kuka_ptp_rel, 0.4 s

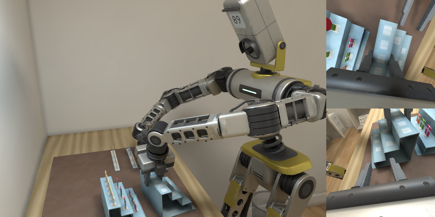R joints 53 48 -74 88 -49 50 -81, 452 -85 58, 0 89 -46, 100 -1 -2, 45. L joints 94 18 -110 71 -64 60 -45, 520 18 89, -3 -34 -94, -100 1 3, 36. Torso joints 432. Base. Camera 856 816 605, -41 -86 -29, -90 43 -2

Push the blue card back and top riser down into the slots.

R: PTP_REL {A1 18.45, A2 7.02, A3 -9.46, A4 5.05, A5 -21.37, A6 12.62, A7 24.69}
R: GRIP(31.1)
L: PTP_REL {A1 -0.42, A2 -8.42, A3 1.64, A4 -3.79, A5 -0.01, A6 1.81, A7 0.31}
L: GRIP(31.4)
